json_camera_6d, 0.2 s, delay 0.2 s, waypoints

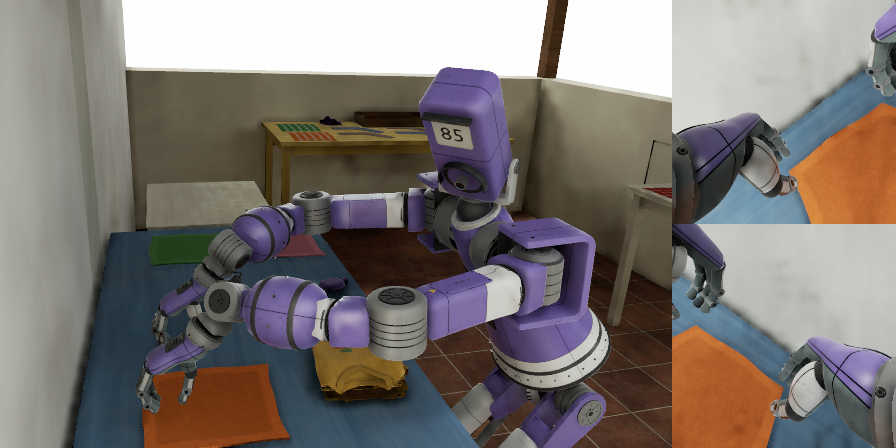R -328 247 1261, -8 95 31, -95 3 -32, 30, tips 15 24 124, 21 69 125, 4 70 126, -13 70 121. L -300 312 1083, -8 94 32, 98 1 21, 30, tips 15 -24 124, 21 -69 125, 4 -69 125, -13 -70 122. Base. Camera 1560, 5 -94 -32
{"right": {"position": [-0.328, 0.247, 1.261], "rotation": [0.309, 0.321, -0.895, -0.948, 0.030, -0.317], "gripper": 0.030, "thumb": [0.015, 0.024, 0.124], "index": [0.021, 0.069, 0.125], "middle": [0.004, 0.070, 0.126], "ring": [-0.013, 0.070, 0.121]}, "left": {"position": [-0.300, 0.312, 1.083], "rotation": [-0.200, -0.330, 0.923, 0.977, 0.006, 0.214], "gripper": 0.030, "thumb": [0.015, -0.024, 0.124], "index": [0.021, -0.069, 0.125], "middle": [0.004, -0.069, 0.125], "ring": [-0.013, -0.070, 0.122]}, "base": [0.000, 0.000, 0.000]}

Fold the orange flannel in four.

{"right": {"position": [-0.369, 0.300, 1.278], "rotation": [0.304, 0.322, -0.897, -0.949, 0.022, -0.314], "gripper": 0.029, "thumb": [0.015, 0.025, 0.124], "index": [0.021, 0.070, 0.125], "middle": [0.004, 0.070, 0.126], "ring": [-0.013, 0.070, 0.121]}, "left": {"position": [-0.318, 0.368, 1.092], "rotation": [-0.207, -0.328, 0.922, 0.975, 0.009, 0.222], "gripper": 0.029, "thumb": [0.015, -0.025, 0.125], "index": [0.021, -0.069, 0.125], "middle": [0.004, -0.069, 0.125], "ring": [-0.013, -0.070, 0.122]}, "base": [-0.001, 0.000, 0.000]}
